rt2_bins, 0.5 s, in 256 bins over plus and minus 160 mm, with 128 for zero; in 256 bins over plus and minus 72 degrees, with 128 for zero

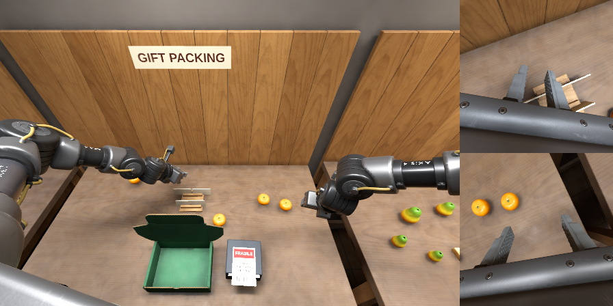R 567 -170 183, 42 0 -91, 0 -100 0, 75. L 625 369 133, 63 -10 -77, -30 -94 -13, 28. Base. Head 15 45. Camera 129 21 820, 68 18 -71, 26 -97 0

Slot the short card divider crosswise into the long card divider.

0 128 128 128 128 128 128 81 92 111 111 134 153 75 189 128 128 128 128 128
